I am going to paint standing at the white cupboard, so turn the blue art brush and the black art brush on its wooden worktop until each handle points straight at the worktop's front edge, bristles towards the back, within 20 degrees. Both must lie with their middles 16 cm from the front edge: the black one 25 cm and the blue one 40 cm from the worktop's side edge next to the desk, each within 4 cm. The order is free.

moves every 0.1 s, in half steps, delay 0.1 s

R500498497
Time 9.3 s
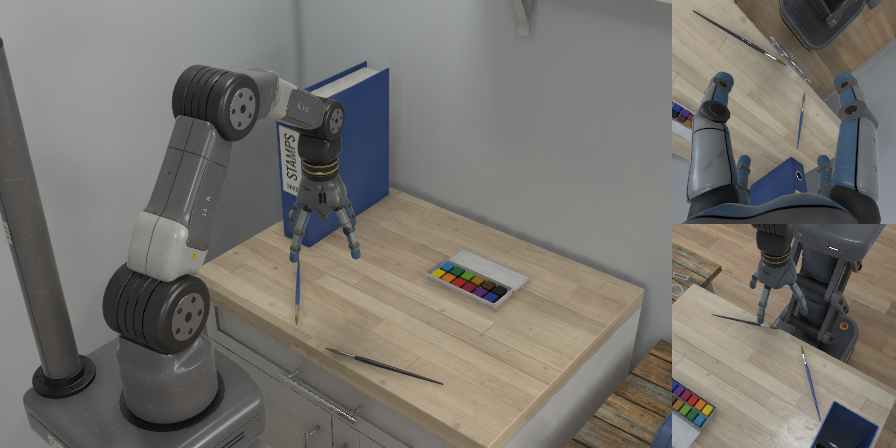C532 R489700568500600500427500568126t500427623i572500623m500572623r428500623e456613515

Ri502500499r498500499
Ri509500496r491500496
Ri512500494r488500494
Ri520500488r480500488
hold
Ri513500490r487500490
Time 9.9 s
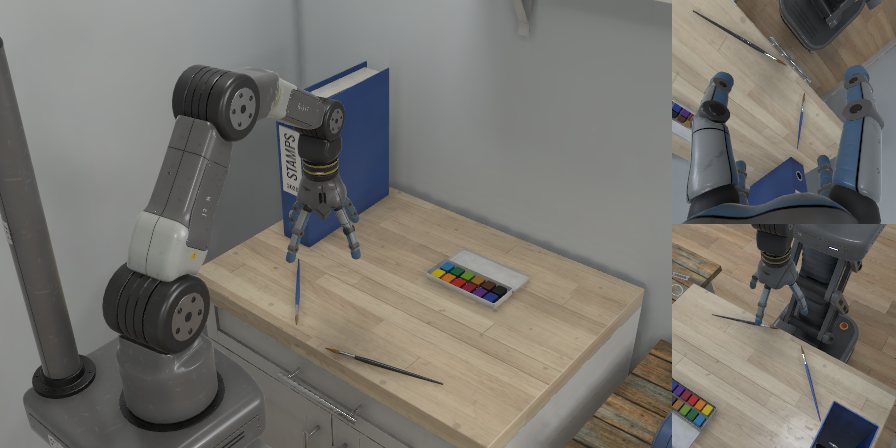C532 R489701568500600500427500568126t500427623i584500618m500572623r416500618e456613515

Ri506500495r494500495
hold
Rt500501500m500499500
R502506491500508500500t500512500m500488500
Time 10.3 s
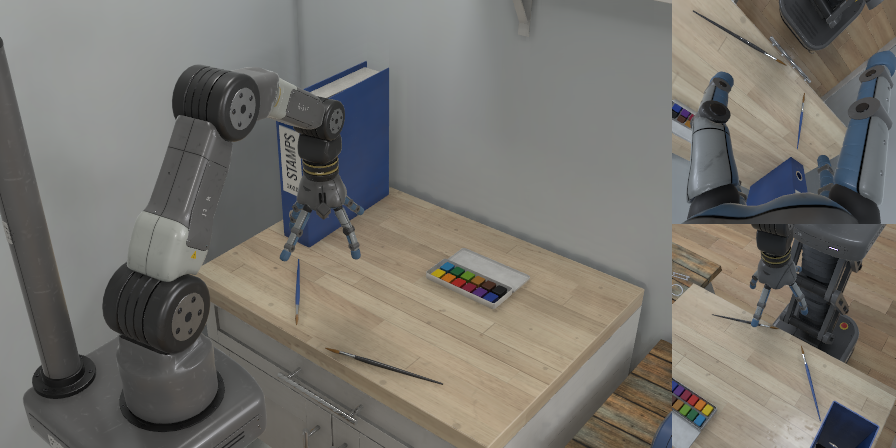C532 R489701568500600500427500568126t500427623i595500610m500572623r405500610e456613515

R509520484500518500500
R515530476500530500500t500511500m500489500
R518536473500540500500t500507499m500490499
R519540472501548498500t500506500m500489500
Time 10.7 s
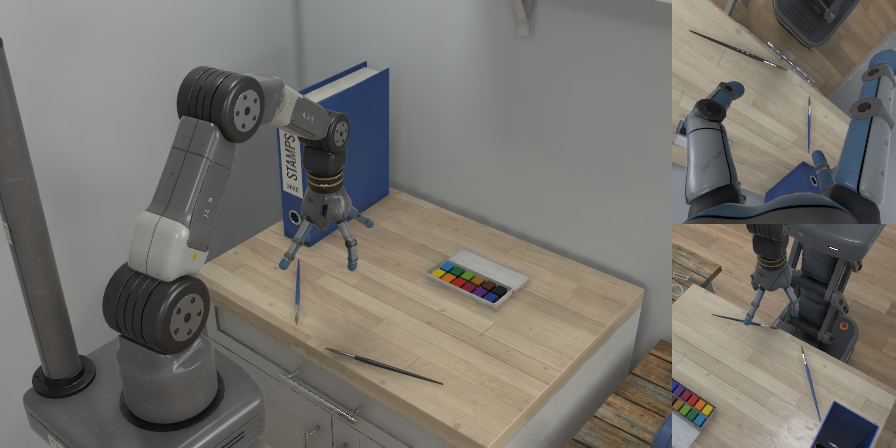C532 R491706564500600499439501580106t500440623i596500609m500560624r404500609e458614516

R519544472501556498500t500505500m500489500
R519544472500560500500t500506500m500488500
R519542472500560500500t500507500m500489498
R519542472500560500500t500508500m500489495
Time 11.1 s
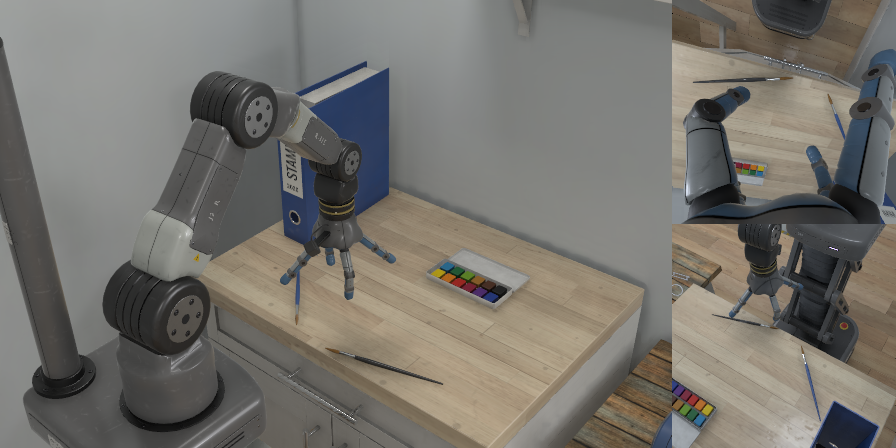C532 R495715560500600500472500596090t500446623i596500609m500549623r404500609e462616516

R519542472501560498500t500508500m500488491
R519542472501560498500t500508499m500488489
R519542472500560500500t500507497m500489492
R519542472500554500500t500509494m500489495
